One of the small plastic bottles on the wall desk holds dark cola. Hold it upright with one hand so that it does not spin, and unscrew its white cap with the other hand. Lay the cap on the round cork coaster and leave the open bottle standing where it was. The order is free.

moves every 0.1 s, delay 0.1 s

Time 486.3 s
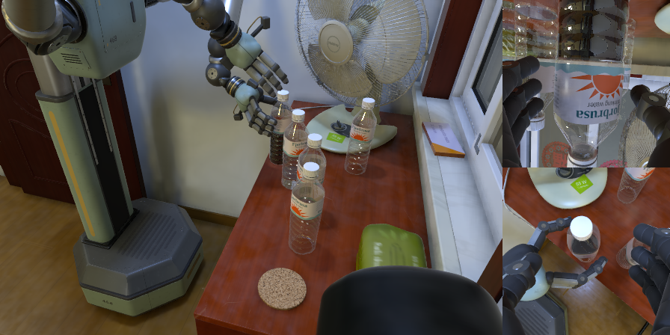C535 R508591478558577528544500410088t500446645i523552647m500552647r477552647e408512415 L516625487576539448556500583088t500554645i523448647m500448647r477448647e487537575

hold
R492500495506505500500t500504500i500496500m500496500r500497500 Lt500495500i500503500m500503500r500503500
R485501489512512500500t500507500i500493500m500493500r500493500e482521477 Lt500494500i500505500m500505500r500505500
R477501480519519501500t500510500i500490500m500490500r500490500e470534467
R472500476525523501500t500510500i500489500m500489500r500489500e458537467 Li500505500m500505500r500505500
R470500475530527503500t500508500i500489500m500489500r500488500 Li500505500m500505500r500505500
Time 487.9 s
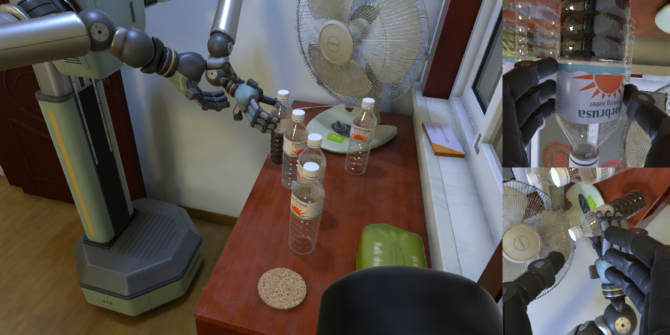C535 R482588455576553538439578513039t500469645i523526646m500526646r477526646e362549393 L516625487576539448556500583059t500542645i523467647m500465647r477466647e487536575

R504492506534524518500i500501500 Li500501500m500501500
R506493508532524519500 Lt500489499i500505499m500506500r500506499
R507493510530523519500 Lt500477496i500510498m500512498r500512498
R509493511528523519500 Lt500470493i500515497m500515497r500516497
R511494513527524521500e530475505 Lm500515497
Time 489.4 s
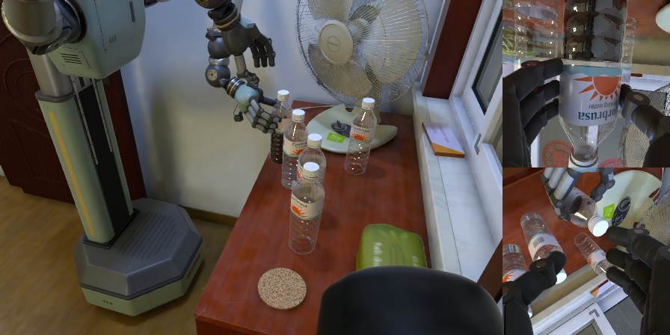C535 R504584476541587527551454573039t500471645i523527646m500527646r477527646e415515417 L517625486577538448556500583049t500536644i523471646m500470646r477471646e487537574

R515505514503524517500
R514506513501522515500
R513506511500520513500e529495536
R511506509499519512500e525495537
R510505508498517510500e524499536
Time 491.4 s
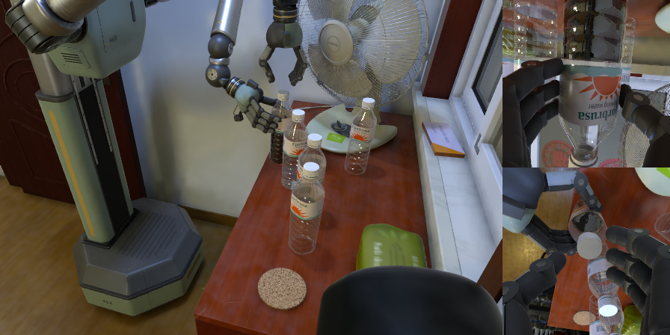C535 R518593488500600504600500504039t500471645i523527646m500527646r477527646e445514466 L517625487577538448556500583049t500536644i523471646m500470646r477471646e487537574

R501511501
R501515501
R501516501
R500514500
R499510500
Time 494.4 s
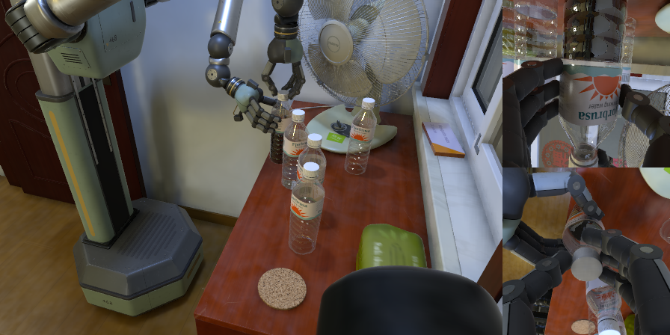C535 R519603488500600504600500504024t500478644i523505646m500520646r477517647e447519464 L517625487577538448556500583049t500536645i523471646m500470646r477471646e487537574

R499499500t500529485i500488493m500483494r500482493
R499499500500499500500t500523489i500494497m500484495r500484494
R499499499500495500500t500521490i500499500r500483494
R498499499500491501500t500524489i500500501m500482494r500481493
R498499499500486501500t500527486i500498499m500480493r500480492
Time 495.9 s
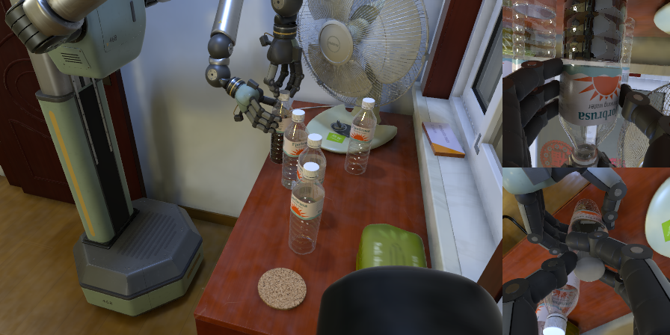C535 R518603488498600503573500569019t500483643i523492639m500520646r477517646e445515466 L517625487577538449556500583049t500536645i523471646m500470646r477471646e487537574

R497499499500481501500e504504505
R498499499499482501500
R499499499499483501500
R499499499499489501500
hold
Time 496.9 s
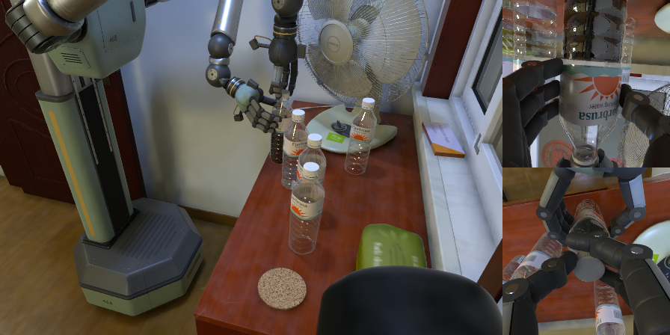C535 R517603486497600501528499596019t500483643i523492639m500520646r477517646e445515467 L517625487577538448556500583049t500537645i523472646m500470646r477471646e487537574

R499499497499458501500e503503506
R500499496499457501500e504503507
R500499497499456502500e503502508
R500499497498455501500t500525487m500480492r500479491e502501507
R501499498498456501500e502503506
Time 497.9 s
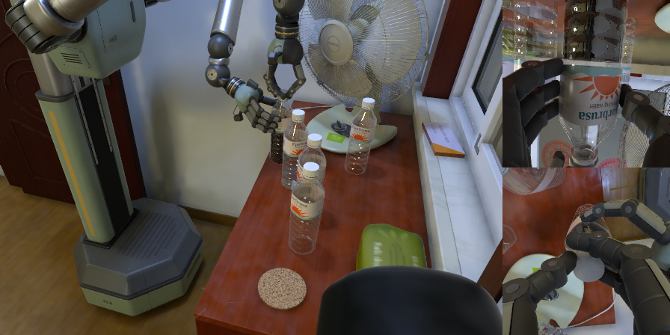C535 R519603484498600497402499522019t500483643i523492639m500520646r477517646e445515468 L516625487577538448556500583049t500537645i523472646m500470646r477471646e487537574

R502498501499456500500e503504500
R502499501499456500500
R502499501499457500500e500499501
R501498502499456501500e501503500
R501499502499457501500e501503499
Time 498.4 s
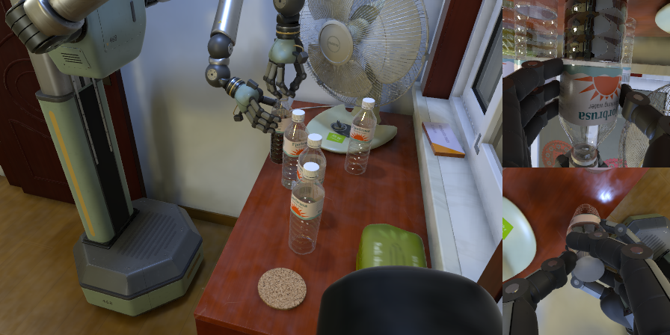C535 R521603484501600497418499443019t500483643i523492639m500520646r477517646e446515468 L516625487577538448556500583049t500537645i523472646m500470646r477471646e487537574

R501499503500456500500e501502498
R500498503500456500500e500501497
R500499503500456500500e501502498
R500499503500456501500
R499499503500456501500
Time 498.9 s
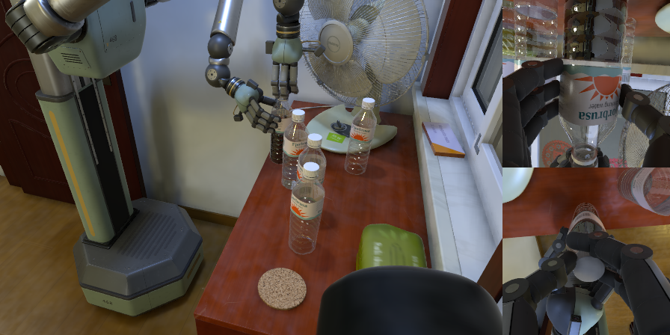C535 R522603486503600499487500401019t500483643i523492639m500520646r477517646e445515468 L517625487577538448556500583049t500537645i523472646m500470646r477471646e487537574

R498499503500458500500
R498499502500460500500
R498499501500467501500
R498499501500477501500
R499498500500488500500
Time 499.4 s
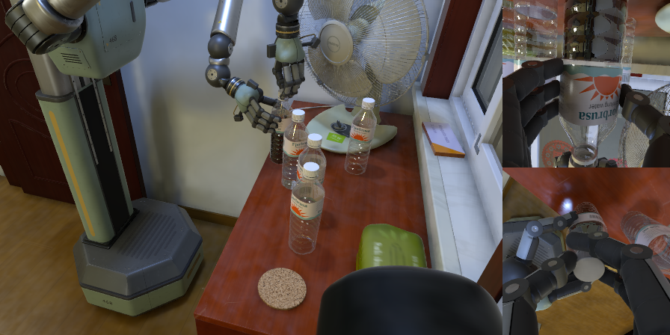C535 R521602487502600502554500416019t500483643i523492639m500520646r477517646e443511470 L517625487577538448556500583049t500537645i523472646m500470646r477471646e487537574

R499497500
R499496499
R499495500500500500500
hold
hold
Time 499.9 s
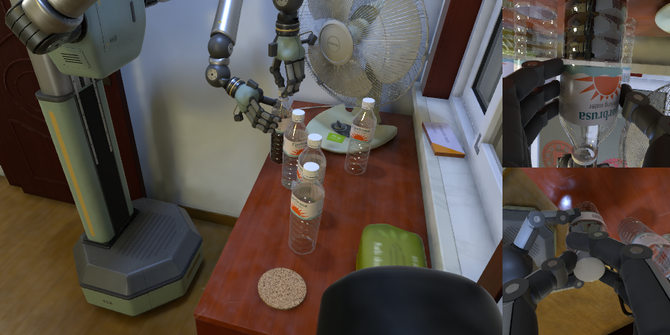C535 R521600487503600502560500420019t500483643i523492639m500520646r477517646e442509470 L517625487577538448556500583049t500537645i523472646m500470646r477471646e487537574

hold
hold
hold
R499500500
hold
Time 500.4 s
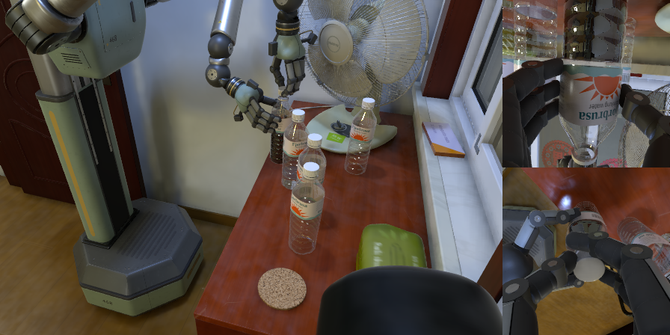C535 R521600487502600502560500420019t500483643i523492639m500520646r477517646e442509470 L517625487577538448556500583049t500537645i523472646m500470646r477471646e487537574

Rt500524488m500479491
hold
hold
R499493500 L498503501t500486498i500508498m500508498r500507498
R499485498500501500500 L498502501t500501500i500501500m500501500r500501500
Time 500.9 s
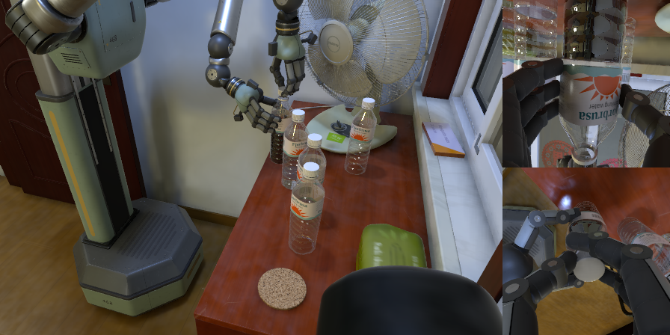C535 R521600487502600502560500420019t500483643i523492639m500520646r477517646e442509470 L517625487577538448556500583049t500537645i523472646m500470646r477471646e487537574

R497481488499506499500e496495495 L498500501i500499500m500499500r500499500
R493483476497512498500 L499499501
R489490459496514497500 L499499501t500499500i500499500m500499500r500499500
R486497447496513496500 Lt500499500
R484502440495512496500 Lt500503500i500496500m500496500r500496500
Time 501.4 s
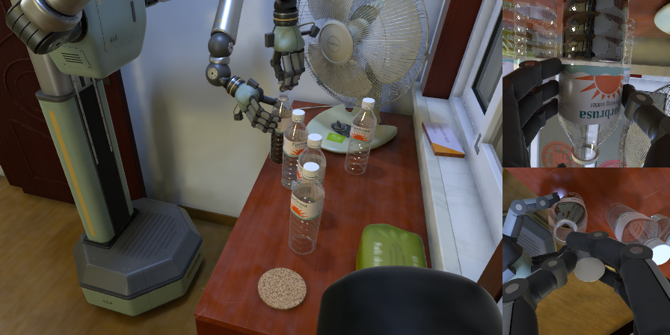C535 R519593474506600497546494411019t500483643i523492639m500520646r477517646e436504460 L516625487576539448556500583056t500540645i523469647m500467647r477468647e487536575

R484505440495510497500e488502465 Lt500507500i500488500m500490500r500489500
R484506441496509497500e490510461 L499499500t500512499i500484499m500485499r500484499
R484508441496510497500e489515458 Lt500512500i500486500m500487500r500484500
R484510443496509497500e489518460 Lt500511500i500489500m500489500r500489500
R484512441496509497500e488516464 L498498501t500506500m500494500
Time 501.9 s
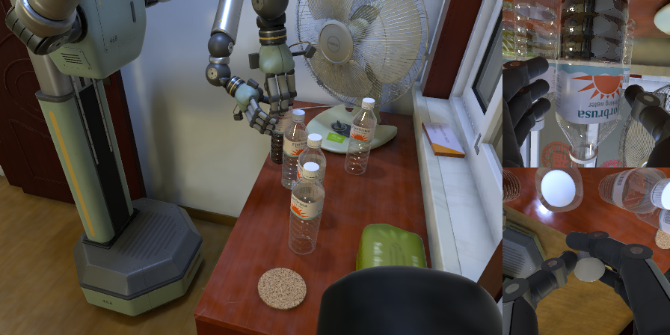C535 R511597440511599488527485405019t500483643i523492639m500520646r477517646e429508437 L516625487576539448556500583081t500551645i523453647m500452646r477451647e487537575

R485514443497509497500e487516469 L495495503500500501500t500502500
R485515443497509497500e487520468 L492491506501500502500t500499500
R486519444497509496500 L487485510502501502500
R488522447498509496500e490525473 L482480513502501503500
R490526446499510496500e493529476 L475475518503501505500e501495520
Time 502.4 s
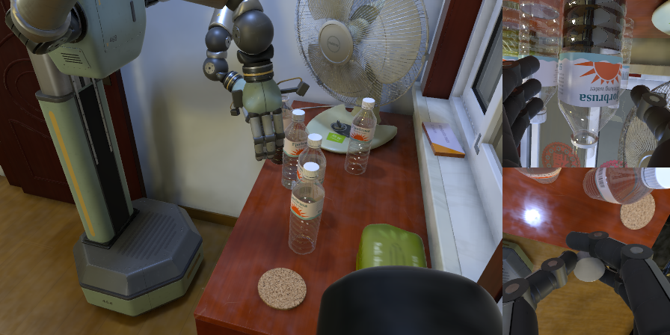C535 R504607408514597481509479403019t500483643i523492639m500520646r477517646e421519420 L512620490574542448557500582088t500554645i523448647m500448646r477448647e488536582

R493529450500510497500e497532481 L472471520505502505500e498487514
R496535452501510497500e503536485 L473468522509503503500e494476507
R500540456502510497500 L477471521514504500500e490469501
R506545462503510497500 L490478517522508494500e487469497
R512548469504510498500 L503485513530512488500e487473494
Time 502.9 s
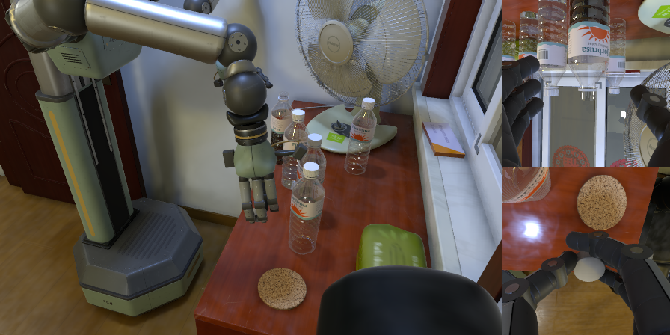C535 R503627381515597480489482402019t500483643i523492639m500520646r477517646e423537413 L499606500569554452563489577088t500554645i523448647m500448646r477448647e484523586

R516548476505509499500 L510487511535515486500e487475494
R517542484505507499500e538550529 L510487509535517487500e481467492
R513528492503505499500e529541527 L509486509534518489500e480467495
R508514498502503498500e519531521 L507484508534519490500e485477499
R504508501e511524515 L506484507533521493500e490485503
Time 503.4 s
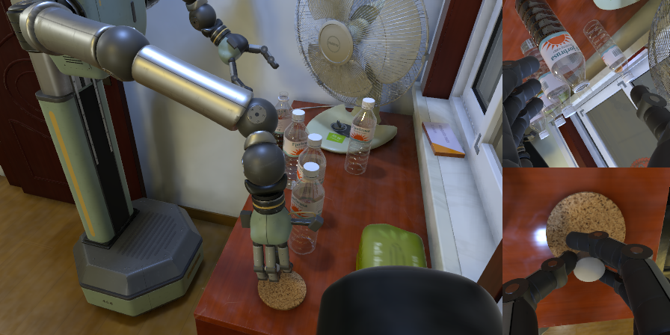C535 R510648370514598486475490404019t500483643i523492639m500520646r477517646e439559425 L504599505570565469572437529088t500554645i523448647m500448646r477448647e474507583

R503506502 L506484505531522495500e491487504
L506486504527520496500
L504489503521517497500
R498499502 L503490502516514498500
L501493502510509500500
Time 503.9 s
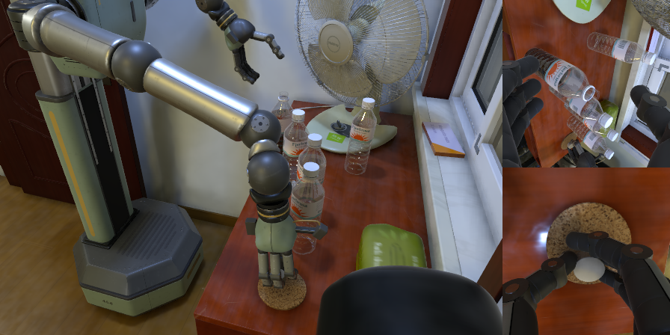C535 R512651369514598487475491404019t500483643i523492639m500520646r477517646e440563428 L507592507565573478566432468088t500554645i523448647m500448646r477448647e470501585

L500496502505504500500
hold
Rt500523489m500478491r500479491
hold
R497498503500501500500
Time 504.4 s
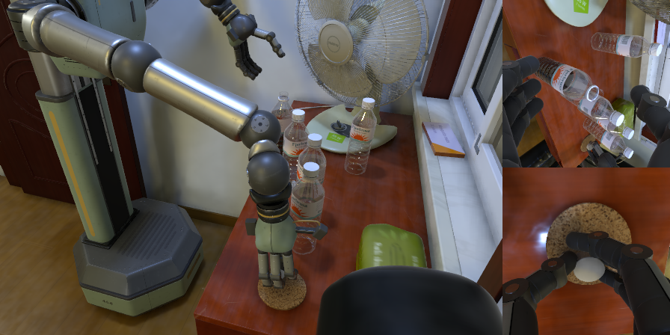C535 R512651369514598487475491404019t500483643i523492639m500520646r477517646e440563428 L508591507564575480564435460088t500554645i523448647m500448646r477448647e470500585

hold
R498499502
R498501502
R497503503e503512506
R497503503
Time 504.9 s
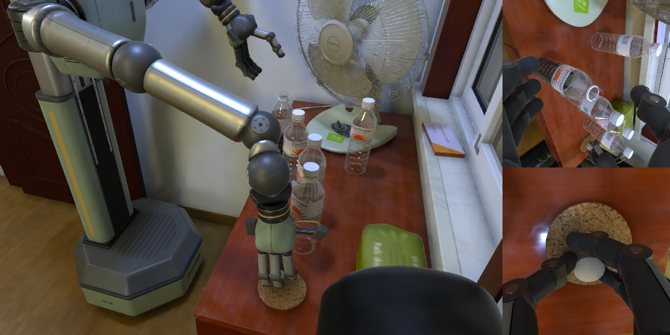C535 R512652369514598487474491404019t500483643i523492639m500520646r477517646e441565428 L508591507564575480564435460088t500554645i523448647m500448646r477448647e470501585

R497503503
R497502503 L499499501
R496502503
R496502503
R496502503
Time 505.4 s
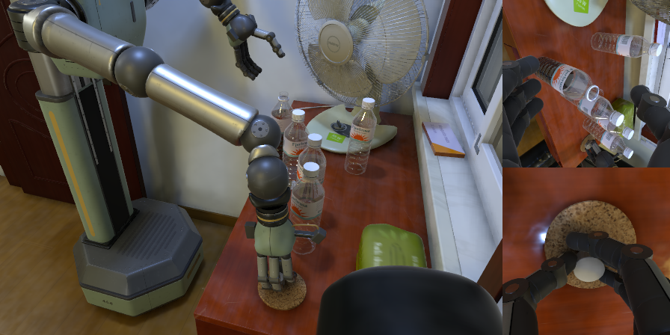C535 R511654370514598486474491404019t500483643i523492639m500520646r477517646e441566428 L508591507564575480564435460088t500554645i523448647m500448646r477448647e470501585

R498498502
R498498502
hold
hold
hold
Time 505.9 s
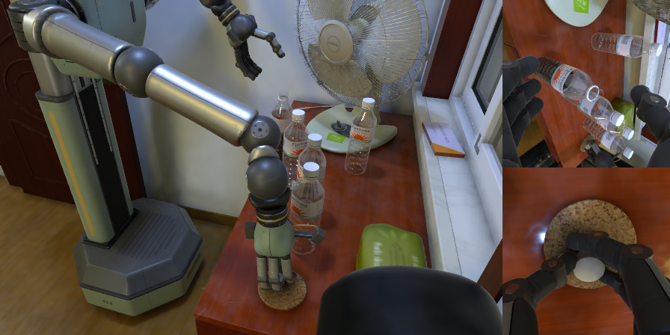C535 R511654370514598487474491404019t500483643i523492639m500520646r477517646e441566429 L508591507564575480564435460088t500554645i523448647m500448646r477448647e470501585

hold
Rt500518493m500483494r500483494
R498497502t500506498m500494498r500494498
Rt500500499m500501500r500501500
R498498502500500500500t500500499i500501500
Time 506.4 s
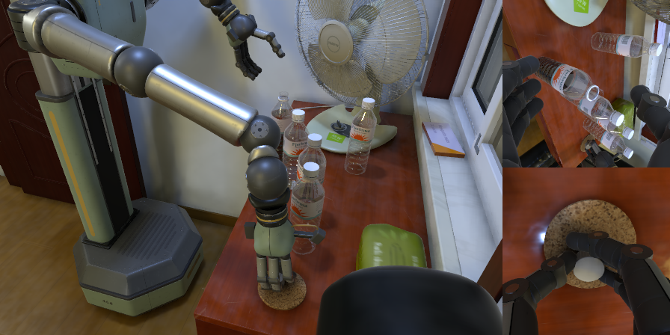C535 R511654370514598487474491404021t500481644i523492639m500520646r477518647e441566429 L508591507564575480564435460088t500554645i523448647m500448646r477448647e470501585

R497498503t500500499i500502500
R497498503m500501500r500500499
Rt500498500i500504501m500502500r500502500
Rt500493501i500512504m500507500r500507500
R497496502t500486501i500520505m500511500r500511500
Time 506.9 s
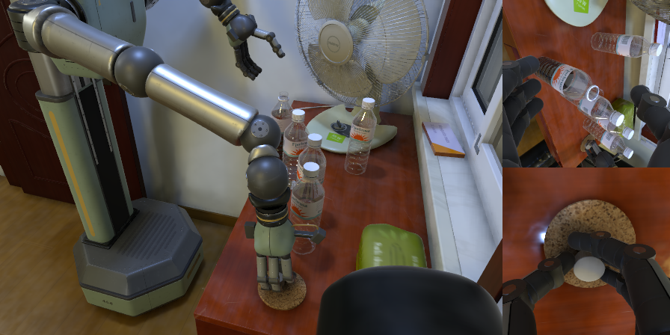C535 R511653370514598487474491404026t500479644i523495640m500523647r477520647e441566429 L508591507564575480564435460088t500554645i523448647m500448646r477448647e470501585

R496492503499501499500t500485501i500525505m500512500r500512500
R496486503t500486501i500528504m500511500r500511500
R494481503499502498500t500487501i500524503m500510500r500510500
R492475505498503497500t500488500i500522501m500511500r500511500
R490467506497504496500t500488500i500518500m500511500r500511500
